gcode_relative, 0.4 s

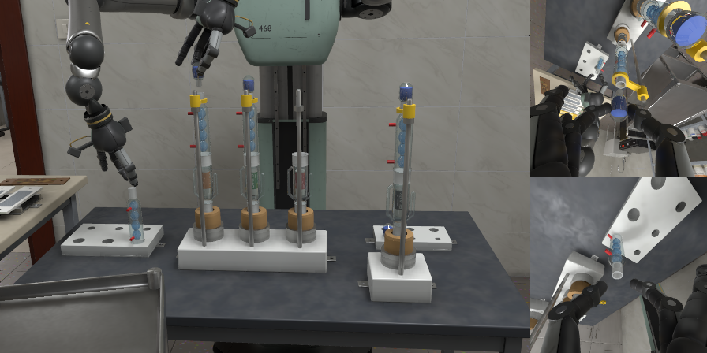R 505 -358 197, -21 27 -94, -78 -62 0, 32, tips 0 -26 145, 23 102 129, 0 24 147, -23 102 129. L 523 -169 455, 21 -38 -90, 88 48 0, 20, tips 0 20 144, 23 -78 145, 0 -17 146, -23 -78 145. Base. Camera 1784 99 611, -95 -10 -31, -9 100 -3

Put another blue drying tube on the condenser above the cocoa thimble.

T1 G91 G1 X0.1 Y2.1 Z0.9
T2 G91 G1 X-0.6 Y1.1 Z0.0 A0.0 B0.0 C0.0 S4.5
